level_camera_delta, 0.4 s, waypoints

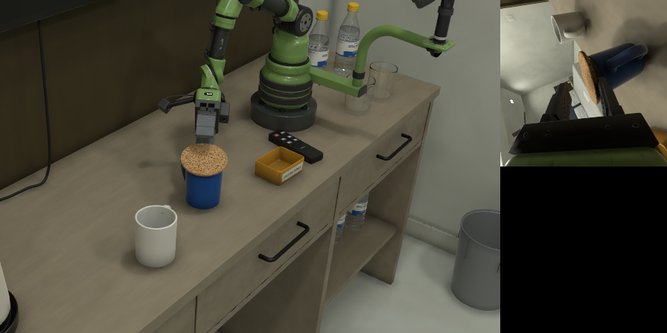R -36 811 1447, -2 45 -89, 1 89 45, 46. Camera 1704, 4 52 86, 100 -8 0

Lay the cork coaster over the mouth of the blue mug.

R500500530500500499502
